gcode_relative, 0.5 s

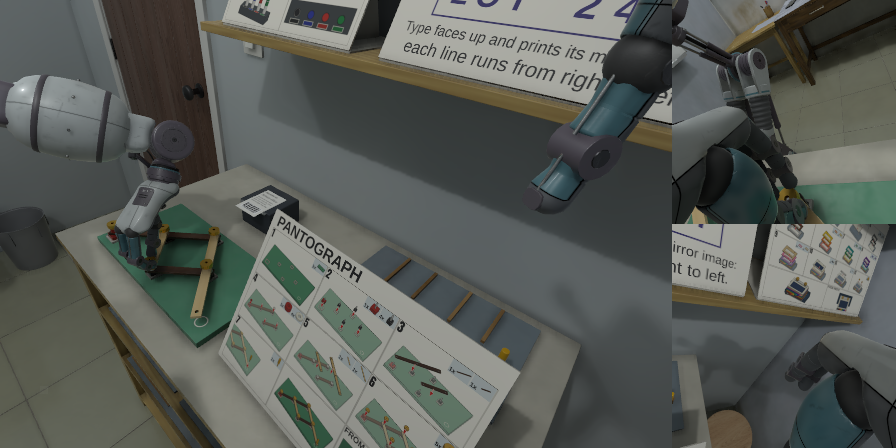R 591 -99 521, 0 -1 -100, 87 -50 0, 119, tips 21 -14 152, 30 130 154, 6 130 155. L 361 578 68, -2 -2 -100, 74 67 -3, 12, tips 31 -43 152, 33 -77 154, 8 -73 153. Base. Camera 334 -136 609, 48 66 -58, 83 -56 6

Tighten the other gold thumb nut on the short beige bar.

T2 G91 G1 X0.1 Y0.0 Z-0.1 A-0.3 B0.0 C1.0 S0.1
T2 M100 (thumb) 2.6 13.2 6.7
T2 M100 (index) 1.2 -7.3 2.3
T2 M100 (middle) -0.5 -5.1 2.7
